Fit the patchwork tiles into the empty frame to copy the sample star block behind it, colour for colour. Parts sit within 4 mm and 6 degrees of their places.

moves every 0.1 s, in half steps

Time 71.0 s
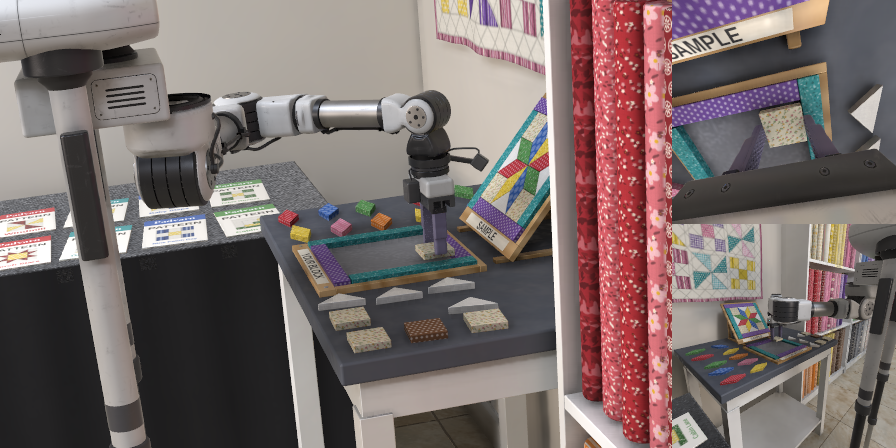C516 R530642703500600500521500402054e450587743

R501512498
R503510497
R505508496
hold
hold
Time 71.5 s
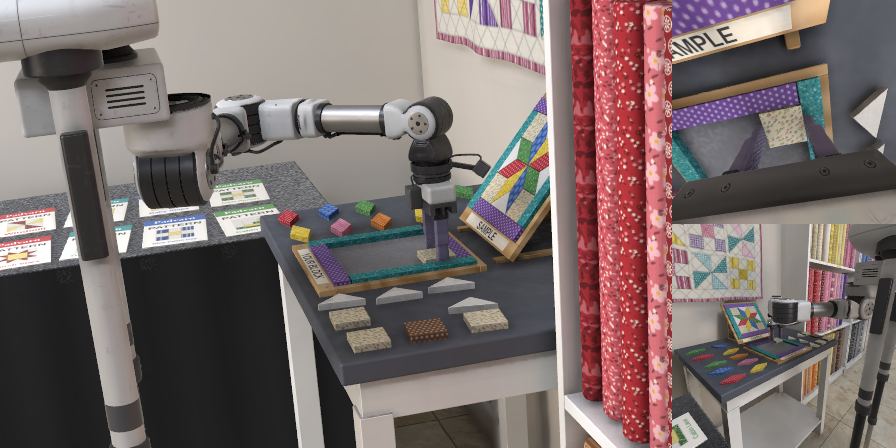C516 R531644703500600501521501402054e451588743

hold
R502502499500500500510
R502502499500500500508
hold
hold
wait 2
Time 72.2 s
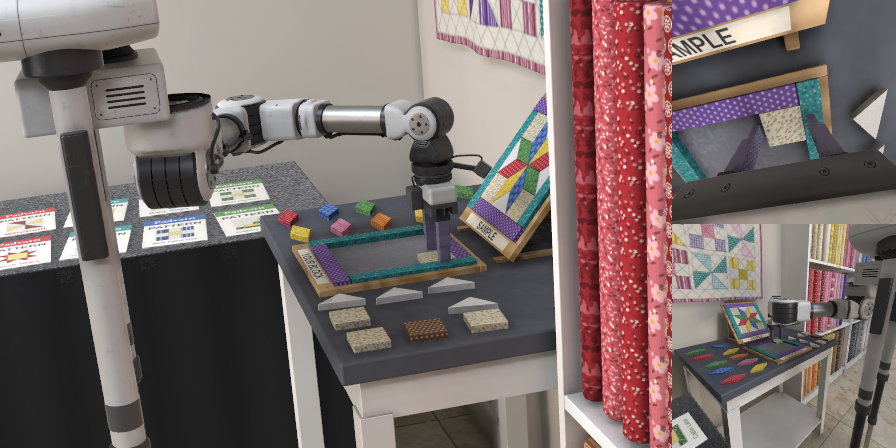C516 R531645703500600501521501402062e451588743

hold
hold
R499484498
R502470491500500500507
R505466469
R509468441500502500500
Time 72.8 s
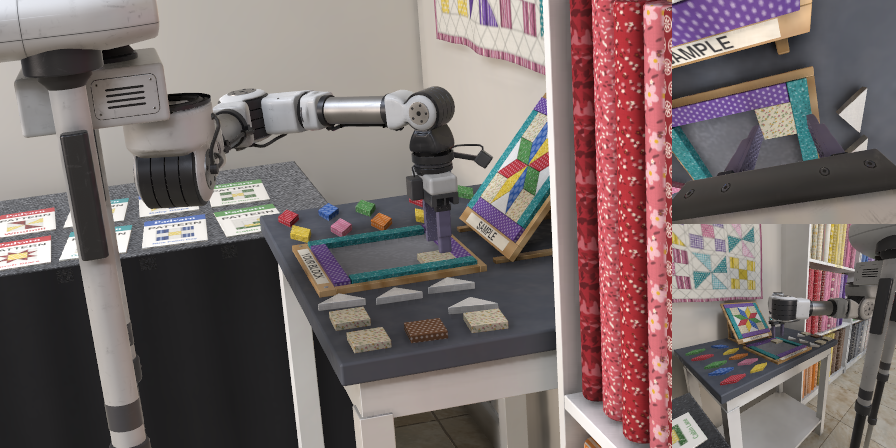C516 R532639698500600501521501402062e453585743

R514476410500504500500
R518484386500504500500
R520494373500504500500
R519498371498506501500
R520502373498506501500e599504447
